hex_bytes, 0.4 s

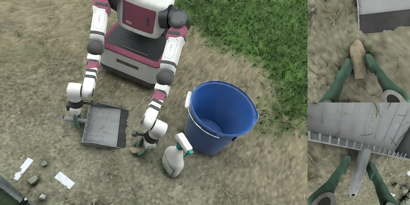R -251 1118 658, -1 98 -21, 0 -21 -98, 44. L 85 1135 527, -32 94 -8, -19 1 98, 34. Camera 1154, 11 80 59, 99 -13 0

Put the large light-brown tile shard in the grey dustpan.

8028047B98008008008EB8157FE7C9809803802FFF
